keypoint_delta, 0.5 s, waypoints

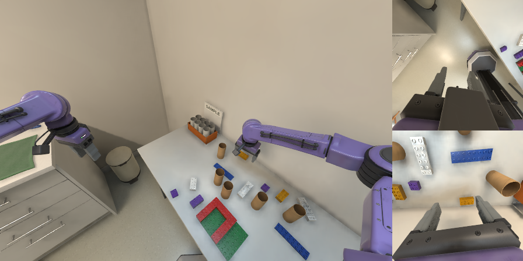R 257 576 440, 14 98 16, -76 0 65, 83. L -399 410 313, 0 100 0, 97 0 -25, 51. Base. Camera 717, 0 68 74, 100 0 0

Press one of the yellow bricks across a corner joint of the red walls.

R537584593498501491508501502 L500500500 B500500500
